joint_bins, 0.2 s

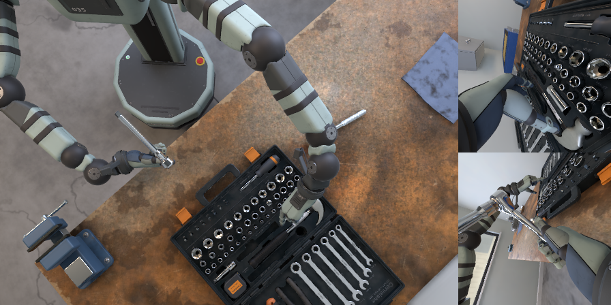R joints 78 3 80 57 -2 -58 19, 445 201 128, -80 53 29, 38 81 -45, 0, tips 54 81 66, 19 36 48, 4 36 44, -10 35 40. L joints 114 47 -2 39 -32 -41 -74, 618 557 78, 30 29 -91, -71 70 -1, 60, tips 12 10 103, 13 -89 104, 5 -36 62, -9 -34 56. Torso joints 725. Camera 568 378 984, -11 -1 -99, -6 100 0

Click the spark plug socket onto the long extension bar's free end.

128 128 128 128 128 128 128 0 128 128 128 128 128 128 128 128 128 128 128 128 127 128 127 131 127 133 127 167 128 124 129 127 132 129 128 128 128 128 128 128 128
